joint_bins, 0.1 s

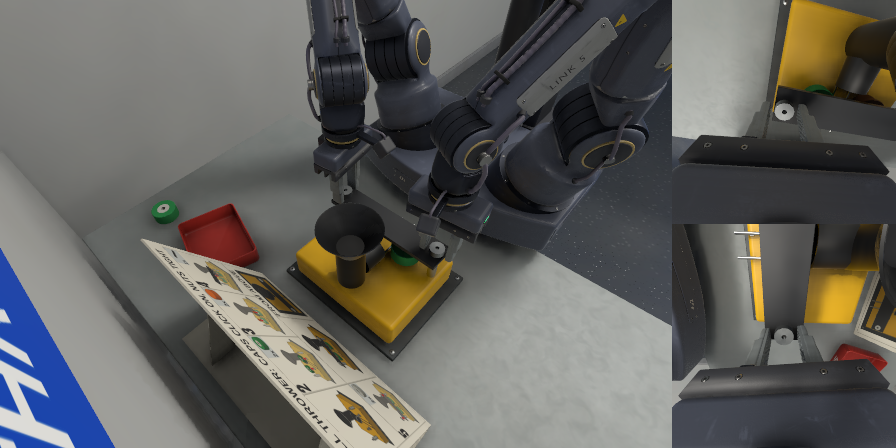R joints -13 24 14 123 -33 48 -45, 337 -96 154, 0 0 -100, 99 12 0, 36. L joints -47 23 -28 125 -12 42 37, 335 112 154, 0 0 -100, 12 -99 0, 36. Torso joints 585. Base. Camera 710 280 676, -44 -48 -76, -70 71 -5

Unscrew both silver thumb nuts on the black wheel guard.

121 127 120 128 132 127 166 84 137 127 139 127 122 129 91 84 128 128 128 128
